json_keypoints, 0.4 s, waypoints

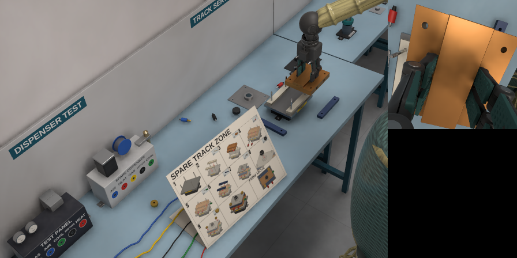R 667 -255 173, 0 0 -100, -98 -18 0, 48. Base. Camera -333 953 1440, 60 -38 -70, -62 -78 -11
{"arm": {"points": [667.1, -254.6, 292.9, 700.4, -248.4, 172.9, 633.8, -260.7, 172.9]}, "base": [0.0, 0.0, 0.000]}

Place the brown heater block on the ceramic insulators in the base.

{"arm": {"points": [699.8, -187.4, 285.5, 728.4, -182.1, 165.6, 671.6, -192.6, 165.5]}, "base": [0.2, 0.0, 0.000]}
